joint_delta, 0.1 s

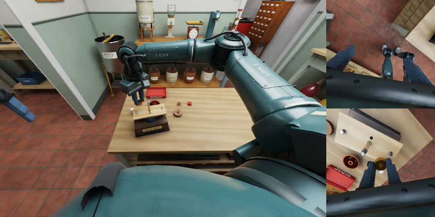R joints 99 23 -98 86 -82 86 -147, 497 -75 189, 0 0 -100, -50 87 0, 24. L joints 121 60 -104 106 -72 98 -135, 421 292 300, 0 0 -100, 0 -100 0, 110. Torso joints 398. Base. Head -23 46. Camera 104 -31 528, 64 -27 -72, -39 -92 0

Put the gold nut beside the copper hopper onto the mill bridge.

R509475502507510501384491 L500500500501500500501500 E500500
